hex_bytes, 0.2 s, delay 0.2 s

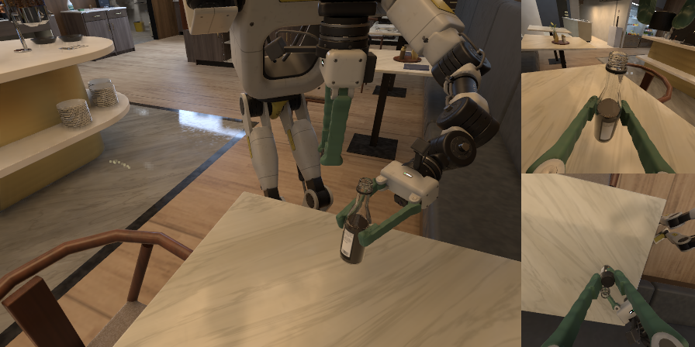R 109 239 439, 0 100 0, 6 0 100, 25. L 164 386 415, -81 35 -48, -50 2 87, 40. Camera 538, -1 54 84, 100 2 0

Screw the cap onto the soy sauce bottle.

7567617E17F97FF578FFF80A801822800800800C07
